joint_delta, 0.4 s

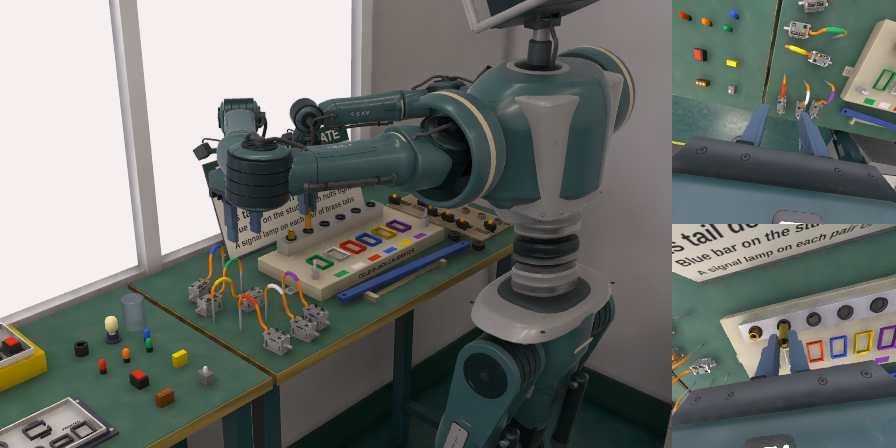R joints 77 -4 -84 54 -105 88 -122, 529 54 113, 0 0 -100, 0 -100 0, 14. L joints 117 79 -117 119 -86 88 -141, 370 361 214, 0 1 -100, 1 -100 -1, 42. Torso joints 497. Base. Camera -692 1211 849, 64 -65 -42, -71 -70 0

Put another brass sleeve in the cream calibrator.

R491498494492495489497494
